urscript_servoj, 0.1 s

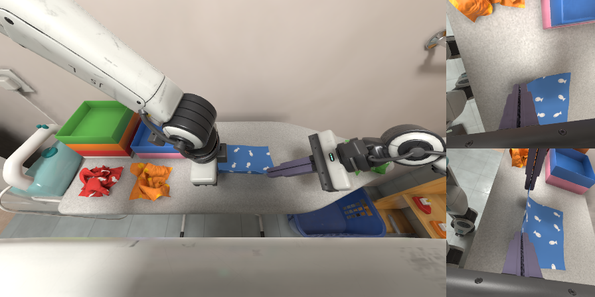R joints 106 81 -124 136 -75 37 125, 330 -143 951, 14 68 -72, 98 1 19, 2. L joints 132 6 -129 126 -83 41 17, 341 26 940, 19 -7 -98, 98 0 19, 2. Torso joints 385. Base. Head 0 55. Camera 142 0 1343, 57 0 -82, 0 -100 0
servoj([1.8500, 1.4180, -2.1670, 2.3712, -1.3074, 0.6487, 2.1783]) # right
rq_move(251) # right
servoj([2.3016, 0.1004, -2.2581, 2.2033, -1.4399, 0.7119, 0.2926]) # left
rq_move(251) # left
set_torso([0.385])
set_base([0.000, 0.000, 0.0000])
set_head([0.0008, 0.9588])

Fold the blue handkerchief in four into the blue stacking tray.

servoj([1.8549, 1.4119, -2.1593, 2.3578, -1.2834, 0.6632, 2.1706]) # right
rq_move(255) # right
servoj([2.2966, 0.1094, -2.2526, 2.1886, -1.4106, 0.7282, 0.2557]) # left
rq_move(255) # left
set_head([-0.0006, 0.9576])
